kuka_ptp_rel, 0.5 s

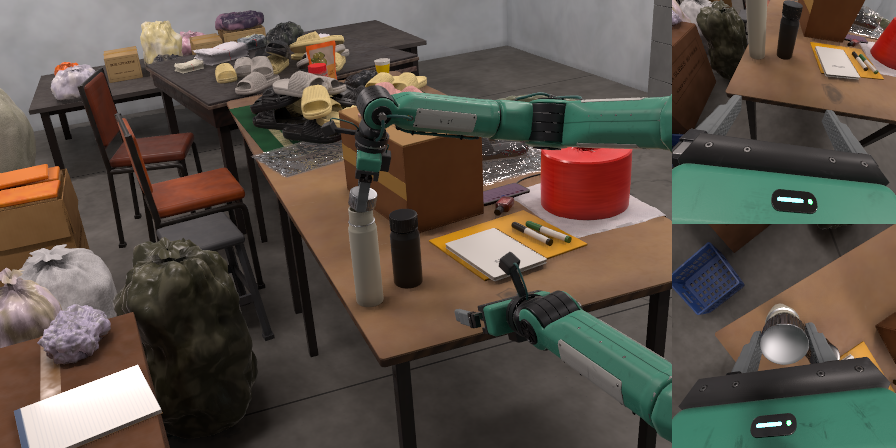R joints 51 70 -32 75 -117 93 14, 593 -707 256, 19 -17 -97, -34 -94 10, 57. L joints 68 0 -94 85 -102 19 -11, 486 -329 167, 0 -91 -40, -100 0 0, 110. Torso joints 606. Camera 986 672 870, -21 -88 -42, -95 28 -11

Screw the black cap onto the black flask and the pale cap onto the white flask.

R: PTP_REL {A1 0.84, A2 -0.99, A3 -0.39, A4 -1.87, A5 -0.71, A6 -0.01, A7 -0.80}
R: GRIP(47.3)
